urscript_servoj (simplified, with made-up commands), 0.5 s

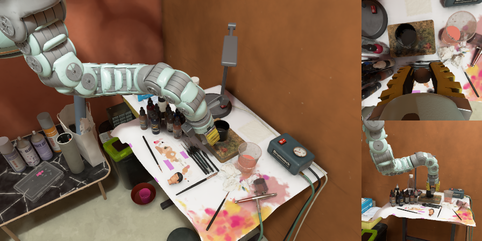R joints -18 6 -31 27 -44 -36 109, 528 279 813, 6 38 -92, 99 -16 0, 30. Torso joints 564. Camera 859 -178 1406, -50 52 -69, 72 70 0
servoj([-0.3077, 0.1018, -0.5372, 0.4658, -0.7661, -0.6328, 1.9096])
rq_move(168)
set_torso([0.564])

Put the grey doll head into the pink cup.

servoj([-0.1453, 0.2443, -0.4226, 0.2719, -0.4348, -0.5237, 2.6481])
rq_move(185)
